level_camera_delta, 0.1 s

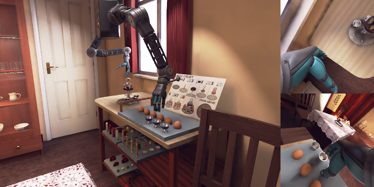R 111 313 1060, -1 100 0, -50 -1 -87, 59, tips 15 10 125, 24 84 126, 6 84 125, -10 40 66. L -191 193 1957, -70 71 -9, -70 -70 -15, 96, tips 15 12 123, 21 -106 124, 4 -106 125, -13 -107 122. Base. Camera 436, 0 21 98, 100 1 0

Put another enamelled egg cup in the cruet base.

R510501449500481499499t500500500i500500500m500500500r500499500 L500500500t500500500i500500500m500500500r500500500 B500500500
